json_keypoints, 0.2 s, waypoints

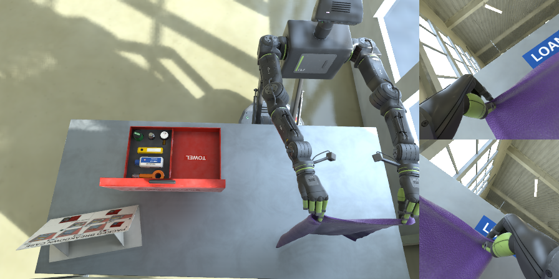R 844 -140 1340, 82 12 -55, 55 7 83, 0, tips 16 37 125, 17 51 125, 7 45 63, -10 43 56, -22 42 51. L 844 129 1341, 82 -13 -56, -55 8 -83, 0, tips 15 -37 125, 17 -52 126, 7 -45 63, -10 -43 56, -22 -42 51. Base. Camera 989 -497 2278, -40 1 -92, -2 100 2
{"right": {"points": [745.3, -154.4, 1406.9, 838.7, -141.2, 1332.0, 849.7, -139.8, 1348.7], "thumb": [15.8, 37.3, 125.3], "index": [16.7, 50.9, 125.5], "middle": [6.7, 44.6, 62.8], "ring": [-10.0, 43.2, 56.0], "little": [-21.7, 41.5, 51.0]}, "left": {"points": [745.8, 144.4, 1407.4, 838.7, 129.8, 1332.2, 849.7, 128.2, 1348.8], "thumb": [15.5, -37.3, 124.6], "index": [16.9, -52.0, 125.8], "middle": [6.6, -45.3, 62.5], "ring": [-9.9, -42.8, 55.7], "little": [-21.8, -41.7, 51.1]}, "base": [0.0, 0.0, 0.000]}

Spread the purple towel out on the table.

{"right": {"points": [745.2, -155.0, 1406.9, 838.5, -142.0, 1332.0, 849.7, -140.6, 1348.9], "thumb": [20.0, 74.7, 105.8], "index": [24.7, 14.7, 103.7], "middle": [6.7, 44.6, 62.7], "ring": [-10.1, 43.1, 55.6], "little": [-21.2, 41.3, 51.2]}, "left": {"points": [745.9, 145.4, 1407.6, 838.7, 130.9, 1332.3, 849.8, 129.3, 1348.9], "thumb": [19.5, -73.7, 105.8], "index": [23.7, -16.4, 105.1], "middle": [6.6, -45.1, 63.2], "ring": [-10.1, -42.4, 55.9], "little": [-21.3, -41.3, 51.3]}, "base": [0.2, 0.0, 0.000]}
